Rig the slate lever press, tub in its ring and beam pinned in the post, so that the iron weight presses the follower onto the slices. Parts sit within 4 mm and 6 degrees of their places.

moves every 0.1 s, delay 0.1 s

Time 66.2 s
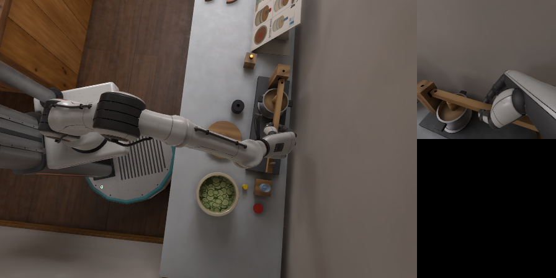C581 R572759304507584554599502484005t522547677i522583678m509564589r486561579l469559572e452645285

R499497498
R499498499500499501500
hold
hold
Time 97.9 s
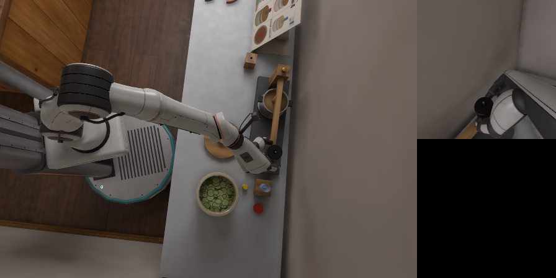C581 R566750277563574523536499407044t521521677i521611678m509563593r486559582l469558575e438632295

Rm500500509r500499504
Rm500501506r500500503l500500504
Rr500500503l500500503
Rm500500502r500500503
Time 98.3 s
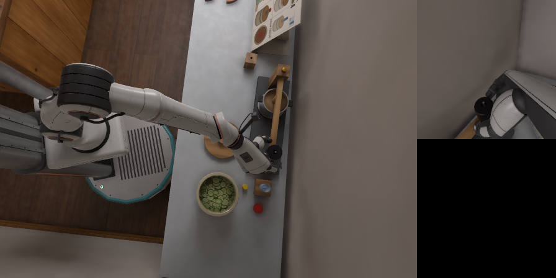C581 R566750277563574523536499407049t521518677i521615678m509562604r486558588l469556581e438632295

Rr500500503l501500502
Rr500500503l501500502
hold
R495490499r500499502
R490478498
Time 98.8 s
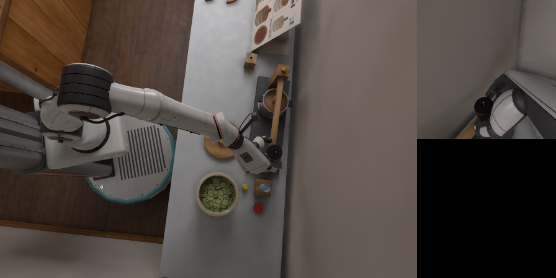C581 R566750277563574523536499407049t521518677i521615678m509562605r486558592l470556584e437631295

R483467496
R478464496
R474465496
R471465497
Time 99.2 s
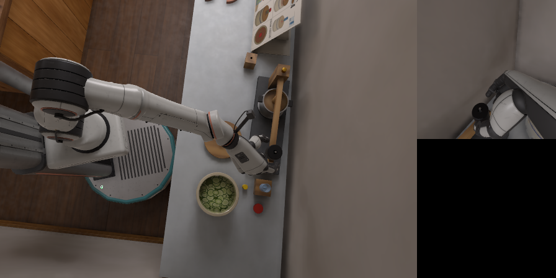C581 R559738276563574523536498407049t521518677i521615678m509562605r486557593l470556585e427625295

R471469497
R474474497
R482483498
R492493500
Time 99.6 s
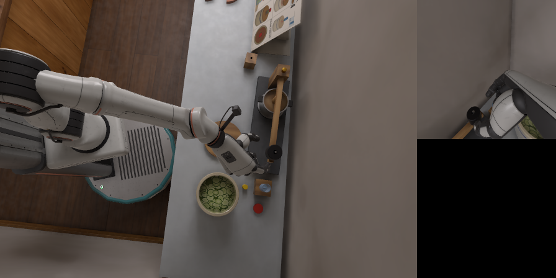C581 R547724275563574523536498407049t521518677i521615678m509562605r486557593l470556585e409618295

hold
hold
hold
hold
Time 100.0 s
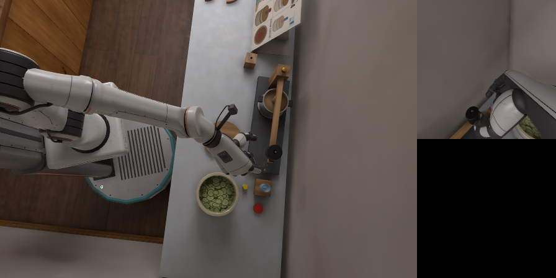C581 R546723275563574523536499407049t521518677i521615678m509562605r486557593l470556585e407617295

R499499499
hold
R500499499
hold
hold
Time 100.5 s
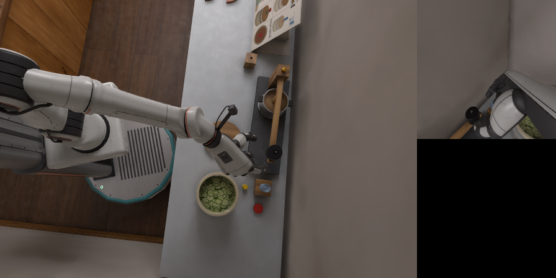C581 R546722274563574523536499407049t521518677i521615678m509562605r486557593l470556585e407618295

hold
hold
hold
hold
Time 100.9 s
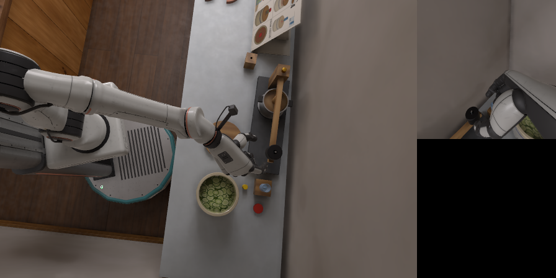C581 R546723274563574523536499407049t521518677i521615678m509562605r486557593l470556585e407618295

hold
hold
hold
hold
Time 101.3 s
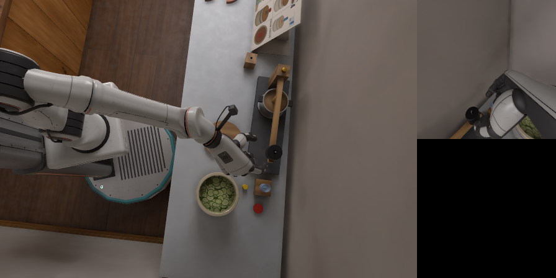C581 R546723274563574523536499407049t521518677i521615678m509562605r486557593l470556585e407618295

done
